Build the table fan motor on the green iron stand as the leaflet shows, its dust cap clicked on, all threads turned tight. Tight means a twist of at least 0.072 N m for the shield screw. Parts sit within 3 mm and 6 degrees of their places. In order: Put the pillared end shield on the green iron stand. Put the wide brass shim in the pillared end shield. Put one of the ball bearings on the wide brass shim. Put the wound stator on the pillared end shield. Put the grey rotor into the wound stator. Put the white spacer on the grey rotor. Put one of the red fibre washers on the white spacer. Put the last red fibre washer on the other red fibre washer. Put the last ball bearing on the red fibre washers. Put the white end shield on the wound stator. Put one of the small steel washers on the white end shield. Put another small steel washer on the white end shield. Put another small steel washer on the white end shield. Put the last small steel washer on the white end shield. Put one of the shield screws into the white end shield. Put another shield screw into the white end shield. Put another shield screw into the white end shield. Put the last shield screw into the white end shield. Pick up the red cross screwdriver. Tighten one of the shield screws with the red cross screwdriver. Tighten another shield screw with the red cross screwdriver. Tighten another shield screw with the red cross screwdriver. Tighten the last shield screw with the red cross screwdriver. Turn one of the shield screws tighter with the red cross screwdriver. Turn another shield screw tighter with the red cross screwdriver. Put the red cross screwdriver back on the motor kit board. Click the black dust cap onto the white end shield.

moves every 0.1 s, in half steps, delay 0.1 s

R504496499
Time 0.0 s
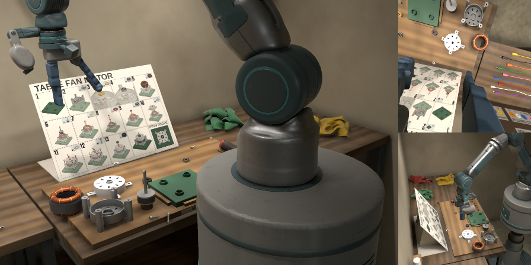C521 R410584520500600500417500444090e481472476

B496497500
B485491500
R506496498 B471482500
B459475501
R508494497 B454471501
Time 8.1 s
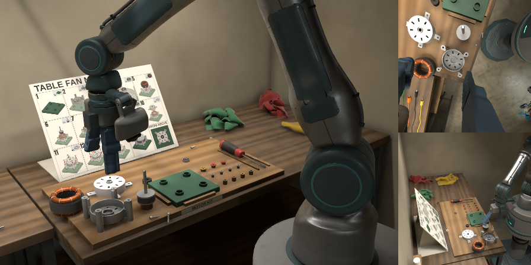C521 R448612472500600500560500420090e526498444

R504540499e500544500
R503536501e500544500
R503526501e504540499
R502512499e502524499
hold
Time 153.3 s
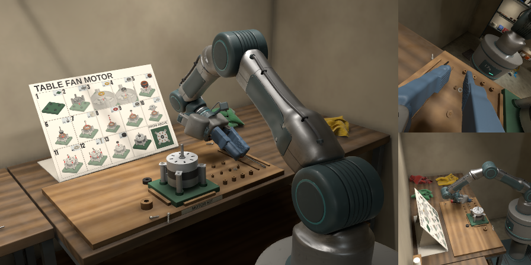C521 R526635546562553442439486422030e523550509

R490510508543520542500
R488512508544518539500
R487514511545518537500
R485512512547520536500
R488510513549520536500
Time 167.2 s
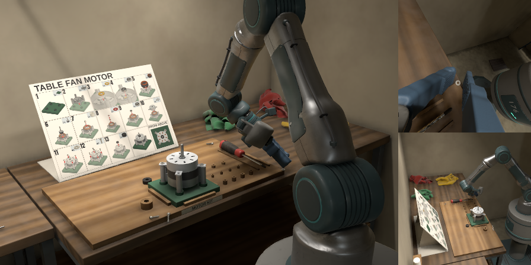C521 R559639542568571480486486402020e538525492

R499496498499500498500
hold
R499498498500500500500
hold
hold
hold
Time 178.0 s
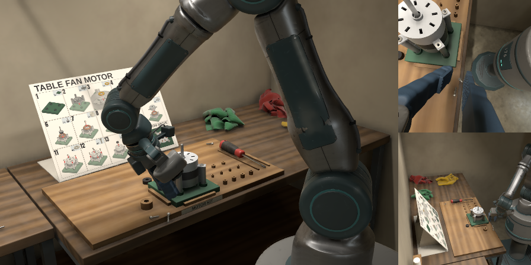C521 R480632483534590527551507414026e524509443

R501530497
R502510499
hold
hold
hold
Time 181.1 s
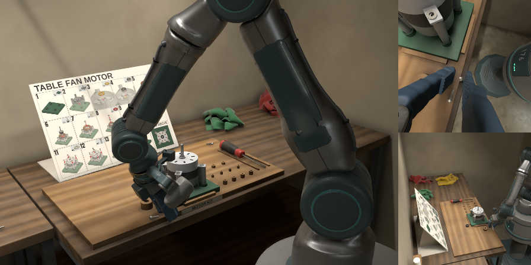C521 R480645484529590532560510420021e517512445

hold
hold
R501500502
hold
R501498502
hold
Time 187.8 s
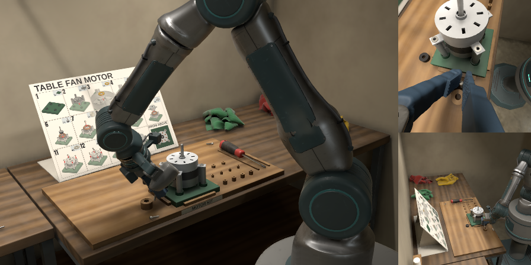C521 R472638499531584544558520421008e513514448

R494496494
R496496495
R496496495
R499496496
R499498496
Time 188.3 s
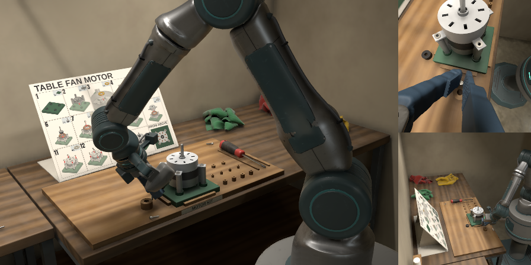C521 R470638498531584544558520421007e513515448

hold
R501498497
hold
hold
hold
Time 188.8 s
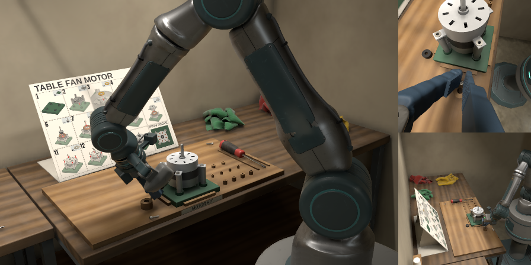C521 R470638498531584544558520421007e512515447

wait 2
R504492501
R505486502
R508472504500506500500
R506462504500516500500
R504460505498538501500
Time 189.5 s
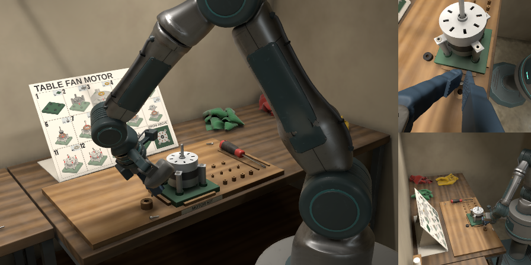C521 R470633498533584543555520419007e515514447

R505466507498556501500
R505472509500566500500
R505476509500568500500
R505480509500568500500
R505484509499568498500
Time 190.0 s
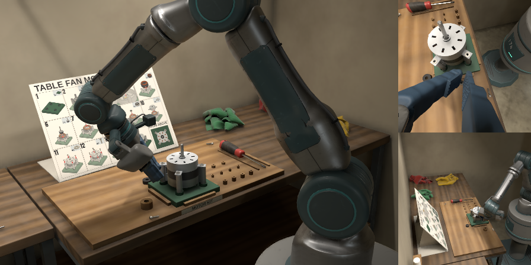C521 R471627500549585522510519402007e511517453

R505484507499568498500
R503486508500568500500
R503486508500568500500
R503486508500568500500
R500488506498566501500
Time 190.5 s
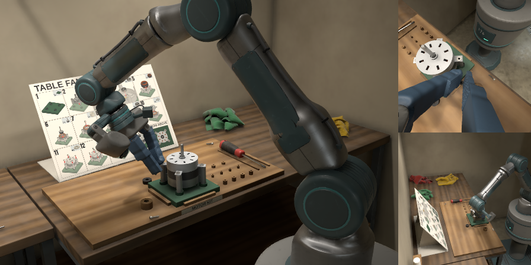C521 R471624502553584490453519414007e507522463

R500488506498566501500
R499490509500568500500
R499488509500568500500
R497488510501568502500
R497490510501566502500
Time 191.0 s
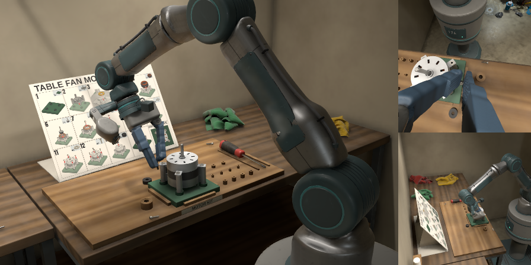C521 R470621504538584462413519455007e510525473

R497490510500566500500
R495490510498568501500
R495490510498568501500
R496492512501568502500
R494492513501566502500
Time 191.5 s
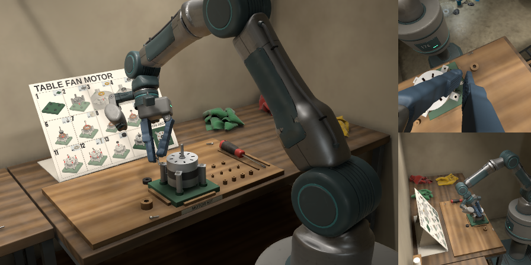C521 R468619507510584446403519511007e518523478

R495492515501566502500
R493492515498568501500
R495492515500568500500
R495492515500568500500
R495494515501566502500
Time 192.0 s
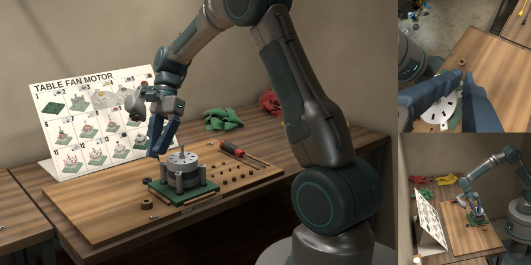C521 R466618511479584450426519564007e528518476

R493494517501566502500
R494494519500568500500
R496496518500568500500
R498498518500566500500
R497506516500556500500
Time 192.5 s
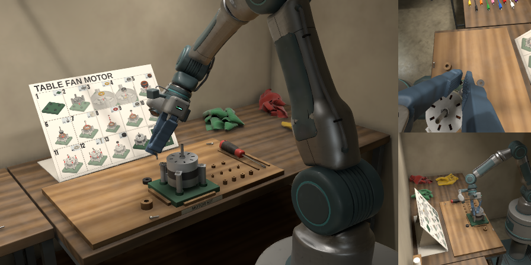C521 R465618516454584470474520595007e537512469

R498512513500544500500
R498512507502526499500
hold
hold
hold
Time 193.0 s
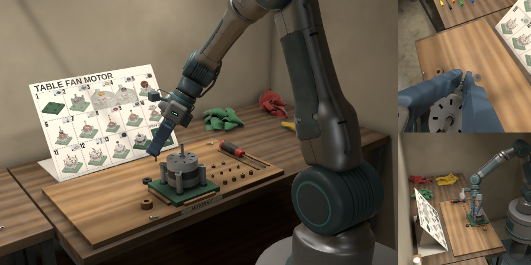C521 R464620519448584484501519598007e539509464

hold
hold
R501498497
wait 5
R506498498
R511500500501502502500
R515500501
R515500501
R513500502
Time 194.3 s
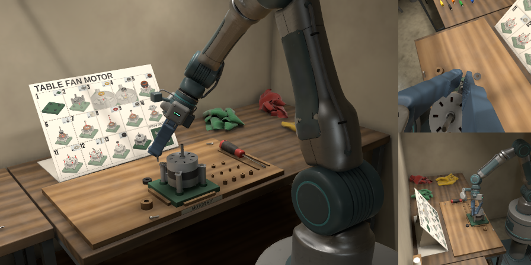C521 R466620519447584485501519598007e540509464

R513500502500502500500
R509500501
R504500501
hold
hold
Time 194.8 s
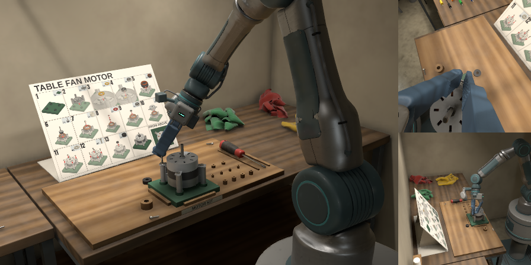C521 R468621519447583485502519598007e541509464

hold
R503498497
R503500497
R502502499
R502502499
R502502499
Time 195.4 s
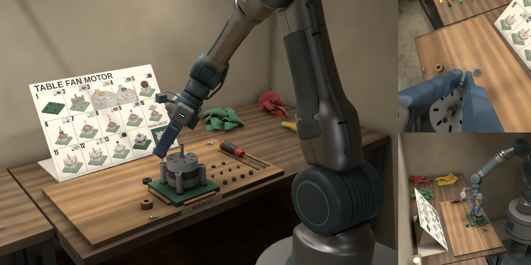C521 R468621519447584485502519598007e541509464

R501500497
hold
hold
R501498497
R501494497
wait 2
R500498500
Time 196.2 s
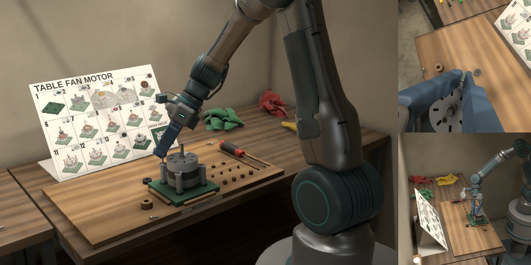C521 R469621519447584485502519598007e541509464

R501498502
hold
hold
R501500497
hold
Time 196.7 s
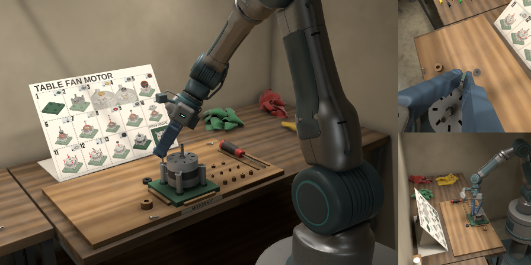C521 R469621520447584485502519598007e541509464

R499502498
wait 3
R501498497
R501496497
R502494499
hold
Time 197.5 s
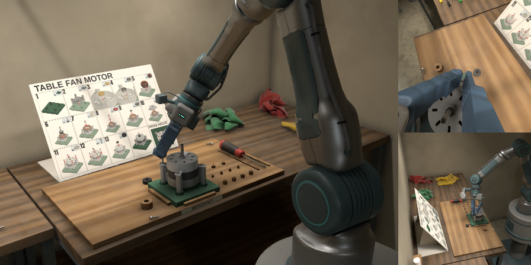C521 R468622520447584485502519598007e541509464

R501496496
R502498493
hold
R501498497
R499500498
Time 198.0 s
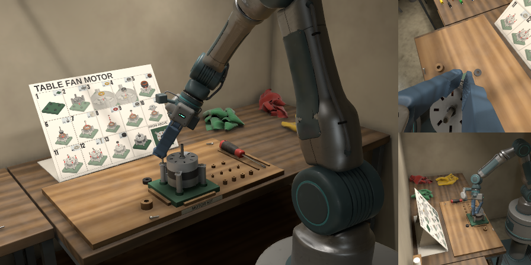C521 R469621519447584485502519598007e541509464

hold
R501502497
hold
hold
R501498497
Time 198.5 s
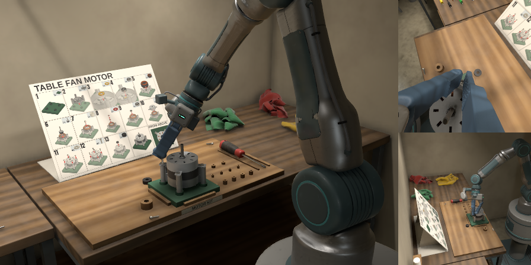C521 R468622519447583485502519598007e541509464

R501496497
R502494499
hold
R503496501
R503498501
hold
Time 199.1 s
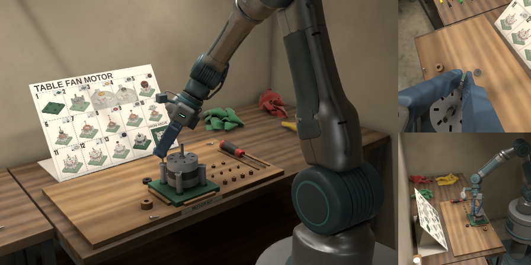C521 R469621519447584485502519598007e541509464

hold
R502500499
R502502499
hold
R501500497
hold
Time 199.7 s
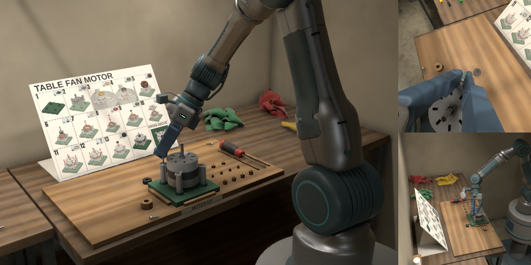C521 R469622520447583485502519598007e541509464

hold
R501494497
R499488498
R495486498
R490490495
R485494495
R485496495
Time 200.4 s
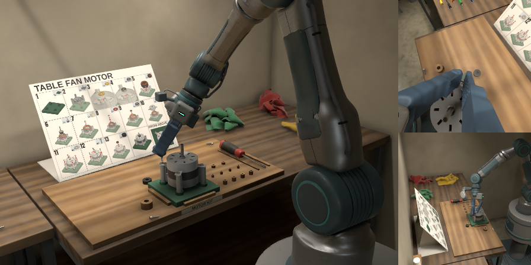C521 R468620519447584485502519598007e541509463

R485496495
R486496497
R490498497
hold
hold
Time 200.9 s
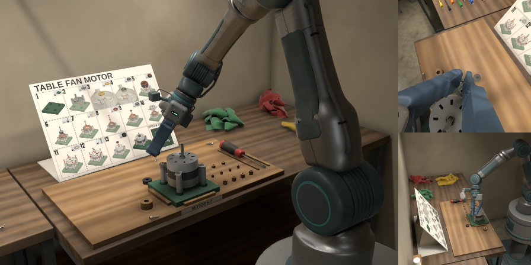C521 R464620518447584485502519598007e540509463

hold
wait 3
R506498500
R513500502
R517500505
R517500505499500503500
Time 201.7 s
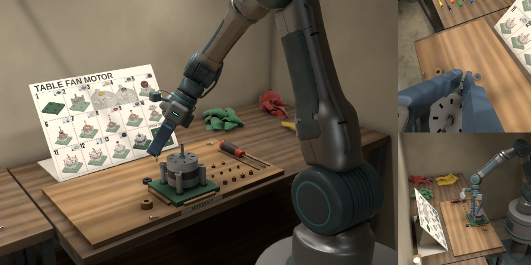C521 R465620519447584485502519598007e540509464

R517500505
R516500503
R509500501
hold
hold
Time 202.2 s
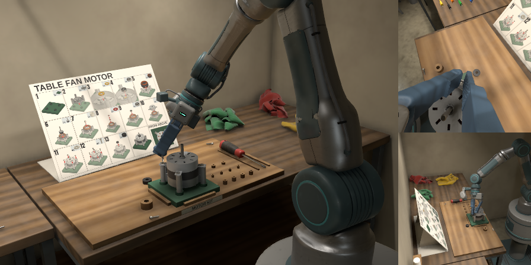C521 R469621520446583484502520598007e541509464

hold
R502500499
hold
R502502499
R499502498
hold
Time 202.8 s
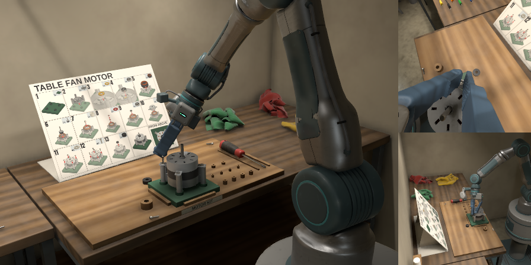C521 R469621520446583484502520598007e541509465

R501500497
hold
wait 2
R499496498
R499494498
hold
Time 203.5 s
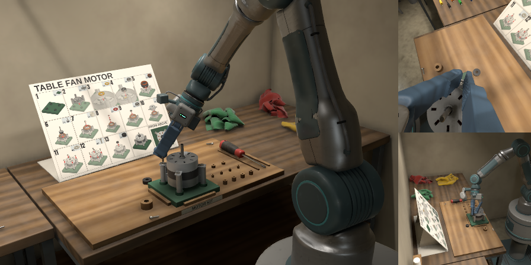C521 R469622520446583484502520598007e541509465

R502496499
hold
R501496502
R501498502
hold
hold
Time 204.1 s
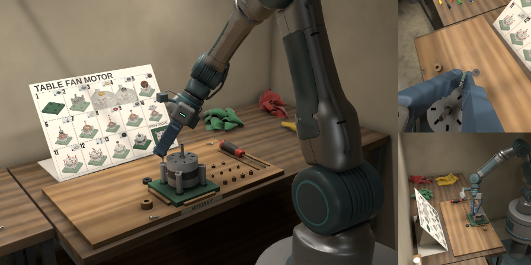C521 R469621521446583484502520598007e541509465

R501500497
hold
R501502497
hold
hold
